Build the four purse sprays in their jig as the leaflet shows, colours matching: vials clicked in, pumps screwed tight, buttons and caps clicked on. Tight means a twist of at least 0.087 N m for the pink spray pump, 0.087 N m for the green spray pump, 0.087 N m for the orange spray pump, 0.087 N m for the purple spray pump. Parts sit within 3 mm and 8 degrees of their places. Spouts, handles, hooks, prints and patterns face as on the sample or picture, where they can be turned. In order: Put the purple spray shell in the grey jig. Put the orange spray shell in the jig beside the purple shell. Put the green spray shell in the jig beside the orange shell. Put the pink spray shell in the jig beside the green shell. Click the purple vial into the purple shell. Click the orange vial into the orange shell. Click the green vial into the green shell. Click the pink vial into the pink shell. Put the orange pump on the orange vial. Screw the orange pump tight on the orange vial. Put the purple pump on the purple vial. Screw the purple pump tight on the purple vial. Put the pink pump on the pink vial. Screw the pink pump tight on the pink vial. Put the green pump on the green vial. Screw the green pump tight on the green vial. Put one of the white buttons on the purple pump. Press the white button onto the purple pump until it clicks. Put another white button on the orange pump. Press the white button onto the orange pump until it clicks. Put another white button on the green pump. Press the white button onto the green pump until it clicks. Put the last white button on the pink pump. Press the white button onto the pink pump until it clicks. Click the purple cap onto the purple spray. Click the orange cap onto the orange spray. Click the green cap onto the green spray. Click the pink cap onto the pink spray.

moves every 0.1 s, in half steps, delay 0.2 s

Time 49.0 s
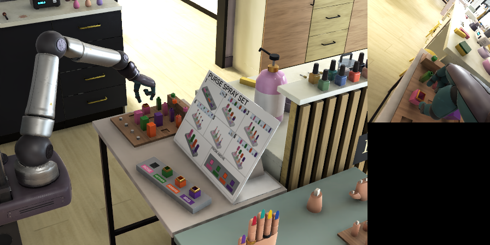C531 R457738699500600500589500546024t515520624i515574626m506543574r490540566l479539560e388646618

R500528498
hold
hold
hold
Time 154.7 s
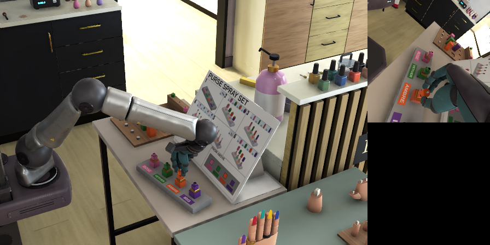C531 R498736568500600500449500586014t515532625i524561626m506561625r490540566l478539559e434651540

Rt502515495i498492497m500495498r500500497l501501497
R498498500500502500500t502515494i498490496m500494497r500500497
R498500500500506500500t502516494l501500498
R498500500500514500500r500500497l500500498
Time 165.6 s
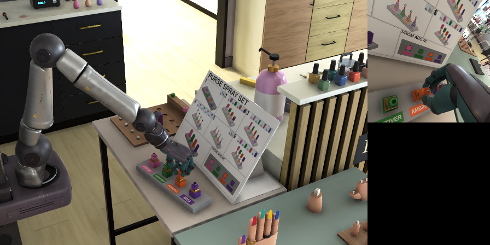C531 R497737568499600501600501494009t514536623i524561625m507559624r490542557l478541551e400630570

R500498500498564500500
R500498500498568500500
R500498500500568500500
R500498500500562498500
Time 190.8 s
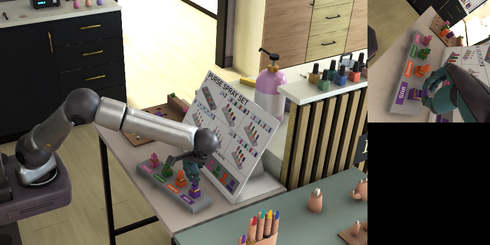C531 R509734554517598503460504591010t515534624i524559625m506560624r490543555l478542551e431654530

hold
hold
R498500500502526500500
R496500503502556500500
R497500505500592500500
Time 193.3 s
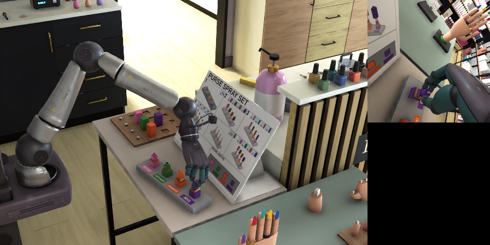C531 R510735555483598497542505410011t515534624i524559625m507560625r490543555l478542551e423648600

R498502498498630502500
R498500498501608504500
R496500499501574504500
hold
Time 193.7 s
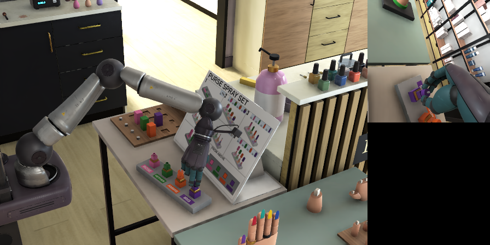C531 R510735554486599509466504406011t515534624i524559625m507560625r490543555l478542551e439663603

hold
R498500500
R498500500500502500500
hold
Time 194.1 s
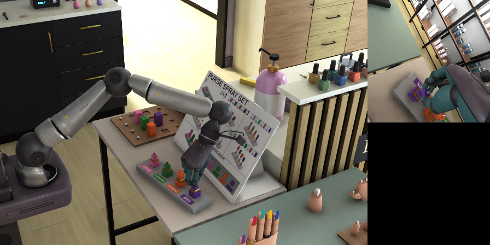C531 R510735555488598513445504417011t515534624i524559625m507560625r490543555l478542551e445669598

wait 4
R499502496
Rm499492496
hold
hold
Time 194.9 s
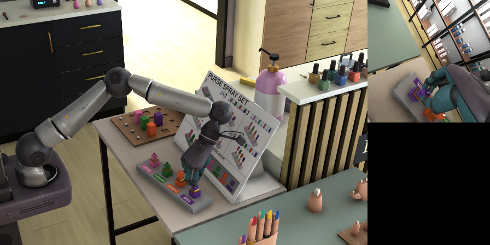C531 R510735554488598513444504417011t515534624i524559625m507560625r490543555l478542551e446669598

R498500498500498500500t504515495i497491497m499493497
R498500498500494500500t502507498i499496499m500497499
R498500498502492500500t500499500i500501500m500501500
R498500498502488500500t500497500i501502500m501503500
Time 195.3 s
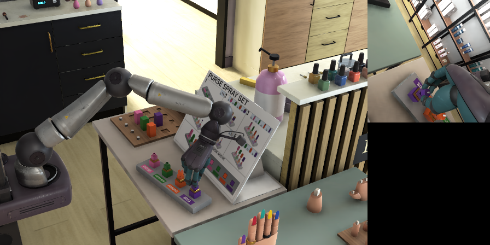C531 R510735554488598513445504417011t516534624i524559625m506559625r490543555l478542551e446669598

R498500500503468495500t500496500i500504500m500505500
R498500500504444491500t500494500i500508500m500507500r500499502l500499501
R498498500507412486500t499494500i499506500r500498506l501498505
R498496498509386482500t499497500r500499504l500498504
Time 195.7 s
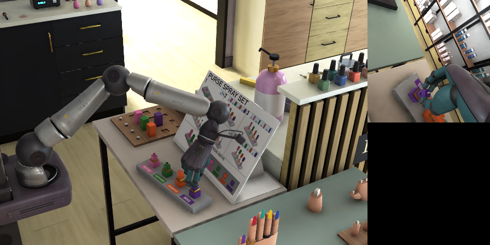C531 R510736554488598513455506411018t516530624i524563626m506563625r490543556l478542551e444668599

R498498500511368482500r500499507l501498504
R496498501510362480500l501499504
R496500503508358480500r500499505l501500504
R496498501508360480500r500500502
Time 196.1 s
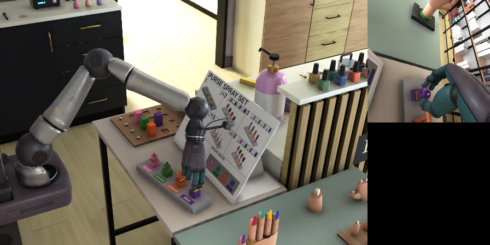C531 R510735554489599512517513402027t515526624i524568626m506568625r490541563l478539556e430654601

R498498500507374482500r500500501
R498496500505388485500l500500501
R500494500503400485500
R500494498504404487500
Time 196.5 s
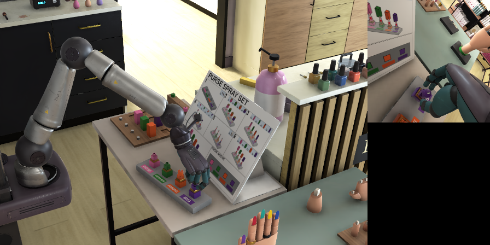C531 R510736554490599509580513442027t515526624i524568626m506568625r490540566l479540559e417639586

R499494496504408487500
R499494496504408487500
R500492498505400487500
R500492498506388489500
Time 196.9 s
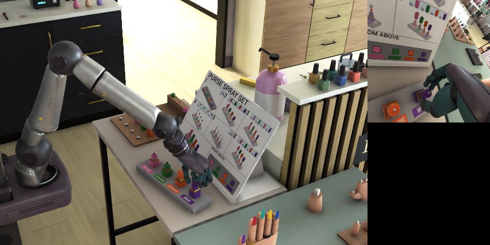C531 R510736554492599506599509493027t515526624i524568626m506568625r490540566l479539560e414634565

R500492498506378489500
R502492498506368489500
R500494498506362489500
R500496498506358489500
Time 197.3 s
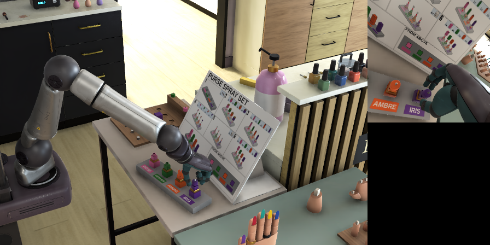C531 R510736554494600503585504553027t515526624i524568626m506568625r490540566l479539560e416637546

R497496496504358491500
R497498496501358494500
R495498497499370496500
R495498497500392498500
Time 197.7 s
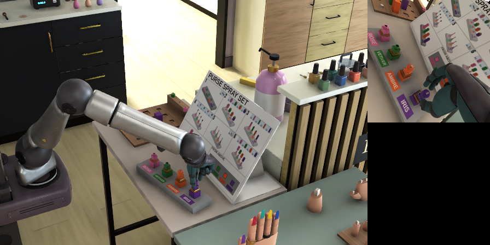C531 R510735555499600501521499598027t515526624i524568626m506568625r490540566l479539560e426648533

R495498497500424500500
R497498496500458500500
hold
hold
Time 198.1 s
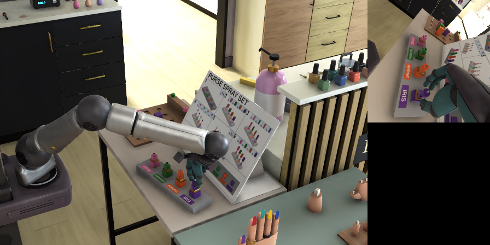C531 R510735554500600500463500593027t515526624i524568626m506568625r490540566l479539560e438660531

hold
hold
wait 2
R496498503
hold
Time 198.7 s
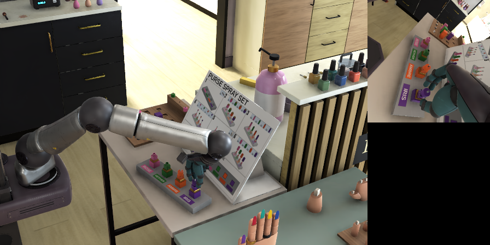C531 R510735554500600500459500591027t515526624i524568626m506568625r490540566l479539560e440661531

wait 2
Ri500498500
Rt500510500i500495500m500490500
R498498498i500495500
Rt500504500i500494500m500495500
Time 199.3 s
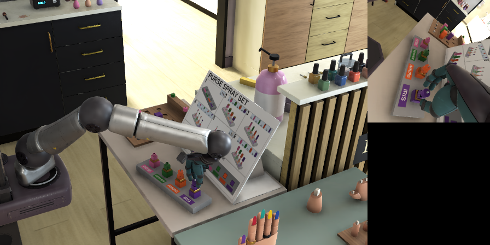C531 R510735554500600500459500591027t515526624i524567626m506568625r490540566l479539560e440661532

Rt500498500i500494500
R498498500t501506498i500497499m500497499
Rt502517495i499495498m500492497r500500497l500500498
Rl501500497
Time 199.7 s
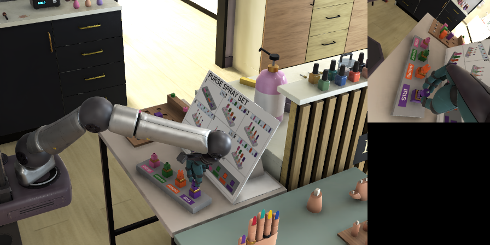C531 R510735554500600500459500591015t514531624i524561626m506561625r490540566l479539560e440661531

Rt501513496i499495498m500494498r500500497
Rt501514495i499493497m499493497r500500497l501501497
Rt502517494i498491497m499491496r500500497
R498498500500504500500r500500497l500500498
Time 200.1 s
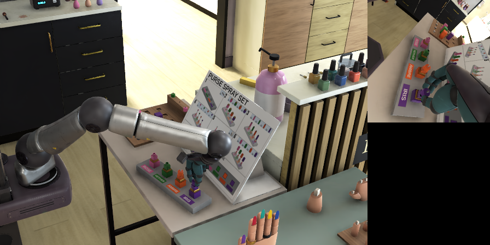C531 R510735554500600500459500591011t515534624i524561626m507560625r490540563l479539557e440661531

R498500500500508500500r500500497l500500498
R498500500500522500500l500500498
R496500501500542500500
R496498499500570500500r500501498l500501498
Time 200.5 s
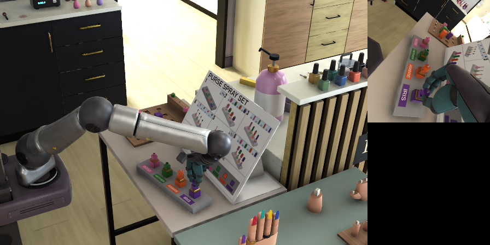C531 R510735554500600500461500592011t515535624i523561625m506559625r490540559l479540554e440661531

R496498499500598500500e430432506
R496498499500618500500
R496500499500630500500t502519493i499490497m500491496r499501499l500501499
R496500499500634500500t502522492i498489496m500490495
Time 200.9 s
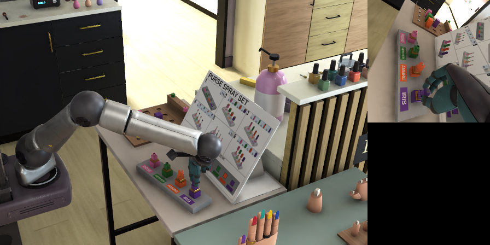C531 R510735554500600500494500600011t515535624i523561625m506559625r490541557l478541552e433654531

R496500499500634498500t502524490i498488495m500488494r500502499
R494500499500632498500
R494500499500626498500t503524490
R494500499498616500500i498489496
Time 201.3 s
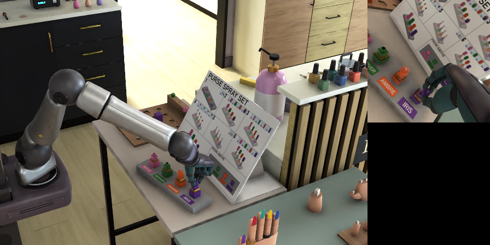C531 R510736554499600500563501578010t515535624i524561625m507559625r490542556l478542551e419641538

R494500501500602500500
R496498503500588498500
R496498503500580498500e492492604
R498498502498578498500e499498606
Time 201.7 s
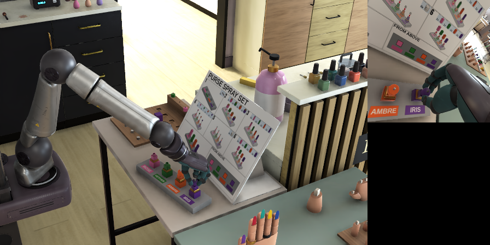C531 R509736554499600500598501521010t514535624i524561625m507559624r490543556l478542551e412634554

R498498502498578500500
R498498502498578500500e507514607
R498498502498584500500
R500498502498600500500
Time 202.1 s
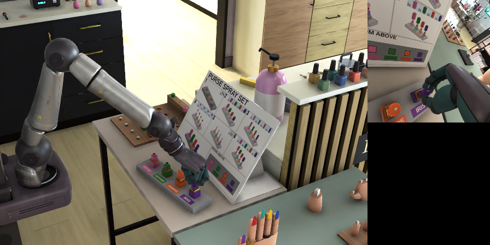C531 R509736554499600501597501476010t514535624i524561625m507559624r490543556l478542551e411633570

R500498502496616501500
R501496504496626501500
R501496504494632499500
R501496504496634501500e578592582
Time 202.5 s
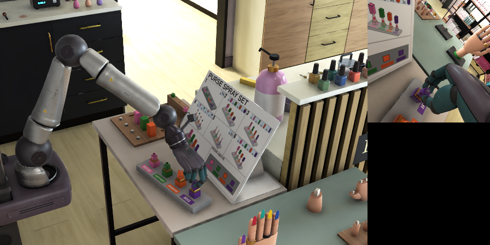C531 R509736554499600502571502430009t514535624i524561625m507559624r490543556l478542551e414638590

R501498504496634501500
R501498504498632502500t504523491i497488496
R501500504498624502500
R499500504498606502500
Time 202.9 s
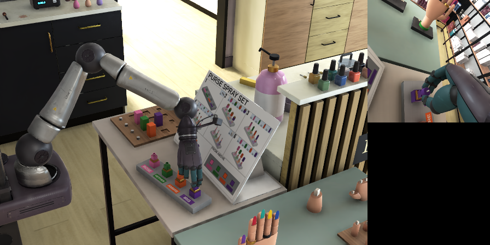C531 R509736555501600501504501400009t514536623i524561625m507558624r490543556l478542551e425652605

R498500502500580502500
R498498500500548502500
R498498500
hold
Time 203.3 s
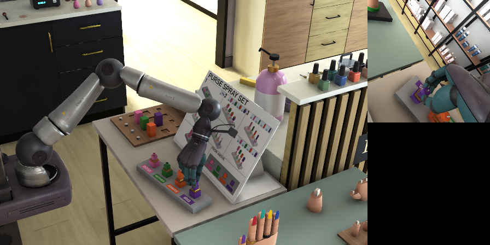C531 R510736555501600500444500417009t516535624i523562625m507558624r490543556l478542551e439665604

hold
hold
R498498500500498500500t501514495i499492497m499494497
R498498500500494500500t500502500i500499500m500499500
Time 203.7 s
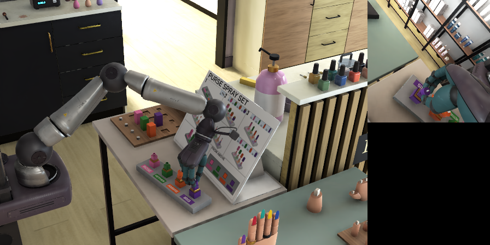C531 R509736555500600500436500423009t516535624i523562625m507558624r490543556l478542551e442667603

R498498500500492500500t500498500i500502500m500502500
R500498498500488500500t500497500i500504500m501503500
R500498498500472500500t500494500i500507500m500507500r500499501l500499501
R500498498500448500500t499493500i500506500m500508500r500499502
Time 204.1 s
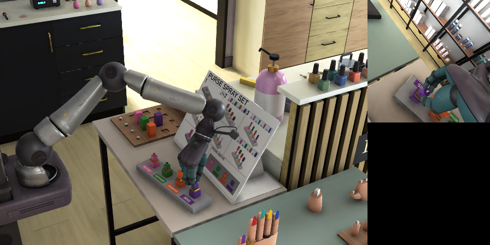C531 R509736555500600500439500421014t516533624i524563625m507560625r490543556l478542551e441667604

R498498498500418500500t499495500i500502500m499505500r500498506l501498505
R498498498500392500500i500499500m499502501r500499504l501499503
R498498498500376500500l501499506
R498498498500368500500r500498503
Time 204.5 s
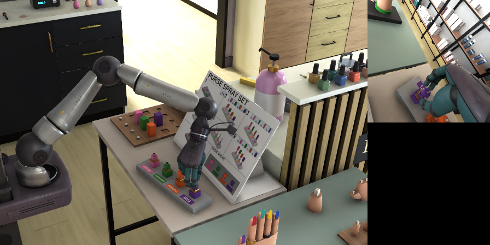C531 R510736555500600500467500406027t515526624i524569625m507568625r490541560l478540554e436662606

R498500500500366500500r500498503l500499504
R498500500500368498500r500499503
R498500502500374498500
R498500500500380498500r500501501
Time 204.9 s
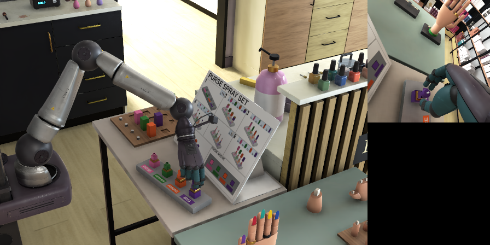C531 R510736555499600501539501408027t515526624i524568625m506568626r491539563l479539559e421648603

R498498500500390498500r500501501
R500496498500404498500r500501501
R500492498501414496500e482476379
R499492496501420496500e488486388
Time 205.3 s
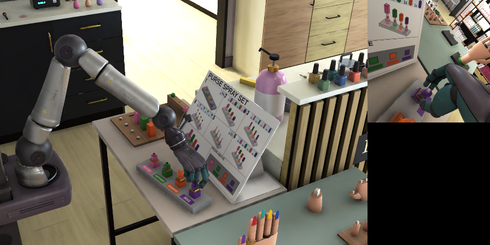C531 R509737555498600500588502452027t515526624i524568625m506568626r491540565l478539559e413636584

R499494496502420498500e493494395
R501494496502422498500
R502494498502420498500
R502494498502408498500
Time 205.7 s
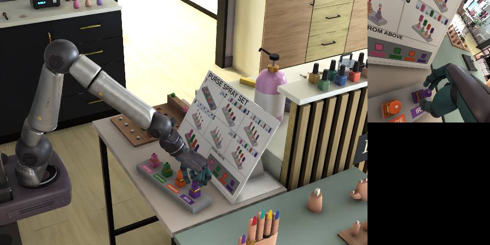C531 R509736555498600499600502496027t515526624i524568625m506568626r491540565l479539559e411633566

R500496498502390498500e527532389
R502494498504376497500
R502494498504368499500
R500494498504366499500
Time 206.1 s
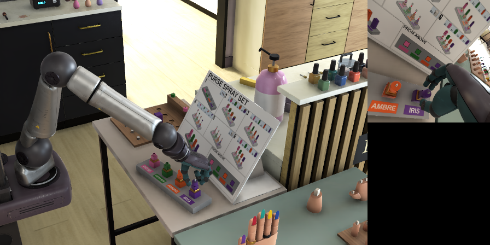C531 R509736555499600498588502548027t515526624i524568625m506568626r491540565l479539559e413635548

R497496496504366499500
R497498496502366502500
R497500496502368502500
R497500496500384502500
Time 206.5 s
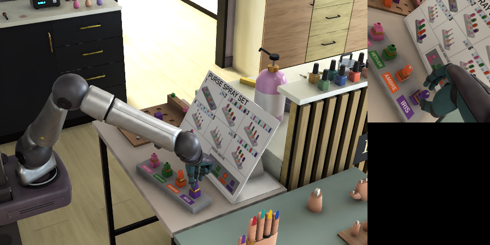C531 R510735555501600499530501595027t515526624i524568625m506568626r491540565l479539559e423645534

R497500496500406502500
R497500496500438502500
hold
hold
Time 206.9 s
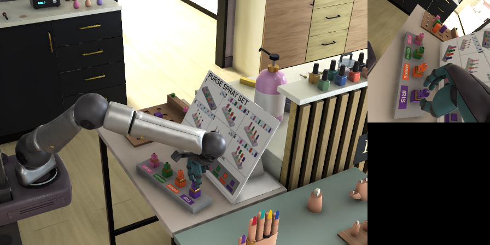C531 R510735554501600500468500595027t515526624i524568625m506568626r491540565l479539559e437658531

hold
hold
Rt500503500i500497500m500496500
Rt500510500i500490500m500494500
R496500503i500495500m500494500
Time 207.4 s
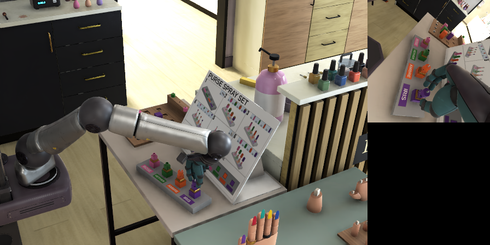C531 R510735554500600500459500591027t515526624i524568625m506568626r491540565l479539559e440661531

Rt500504500i500494500m500494500
Rt500501499i499497499m500498499
Rt501511496i498492497m500495497r499500499l500501498
Rt502519493i498490496m500493496r500500497l501500497
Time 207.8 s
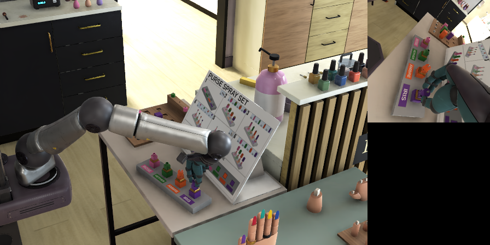C531 R510736554500600500460500591014t515533625i524562626m506561626r491540565l479539559e440661531

Ri499491497r500500497l501501497
Rr500500497l501501497
R498498500500504500500r500500497
R498500500500508500500i498490497r500500497l500500498
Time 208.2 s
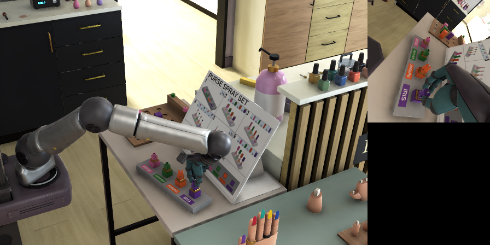C531 R510736554500600500460500591011t515534623i524560625m506560624r490540563l479539557e440661531

R498500500500526500500r500500497l500500498
R498500500500548500500
R498500498500578500500r500501497l500501498
R496500499500604500500
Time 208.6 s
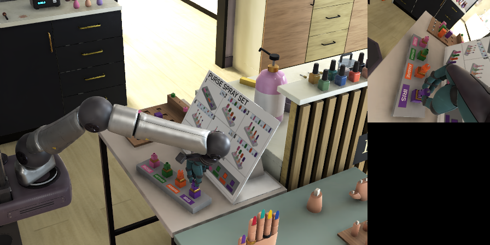C531 R510736554500600500464500593011t515534623i524560625m506560624r490540560l479540554e439660531

R496500499500622500500
R496500499500630500500t503519493i497489496m499492497r499501499l500501499
R496500499500632498500t504521492i497488495m499491496
R496500499500632498500t504524491i497487495m499490496r499501499
